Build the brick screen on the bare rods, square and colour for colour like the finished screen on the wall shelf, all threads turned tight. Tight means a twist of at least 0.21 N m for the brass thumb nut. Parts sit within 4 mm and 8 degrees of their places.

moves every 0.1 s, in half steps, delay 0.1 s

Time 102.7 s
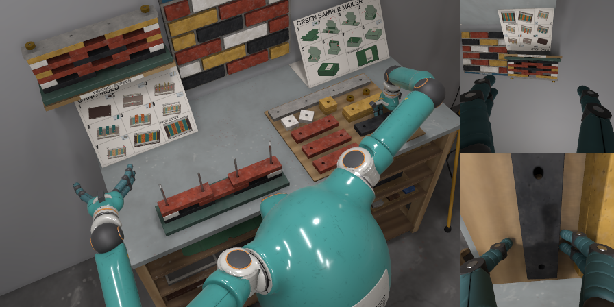C550 R619850574500600499464501593075t500451646i512543647m488543646e624755510 L390743436473525593404500472126t500575645i512426647m488426647e437747315

R498500506t500504500i500495500m500495500
R498500506i500495500m500495500
Rt500503500i500495500m500495500
Rt500504500i500495500m500495500
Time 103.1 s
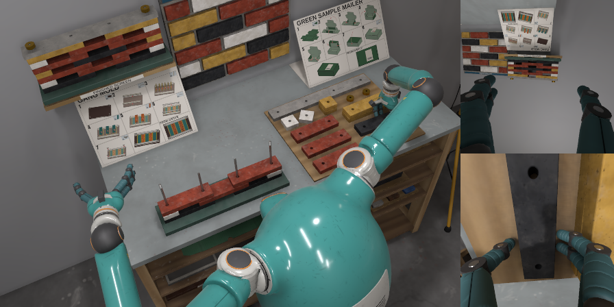C550 R619850576500600499464501593066t500455646i512538647m488538646e623755511 L390743436473525593404500472126t500575645i512426647m488426647e437747315

Rt500505500i500495500m500495500
Rt500505500i500495500m500495500
Rt500505500i500499500m500499500
Rt500505500i500501500m500501500
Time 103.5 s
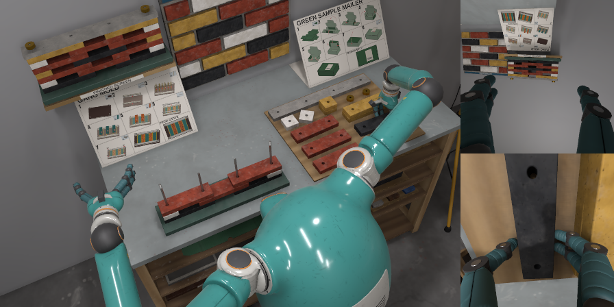C550 R619850576500600499464501593056t500460646i512533647m488533647e623755511 L390743436473525593404500472126t500575645i512426647m488426647e437747315

Rt500505500
Rt500513497i500489498m500490498
Rt500525493i500478495m500479495
R499496502t500535487i500470491m500470491
R500474500m500472492
R498444499t500536486i500470490m500471491
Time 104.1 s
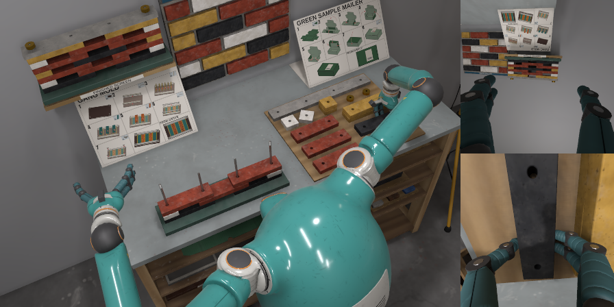C550 R619850576500600499464501593050t500465645i512532647m488532646e623755511 L390743436473525593404500472126t500575645i512426647m488426647e437747315

R494410498e526492465
R483388493e529496463
R450400479
R416428464
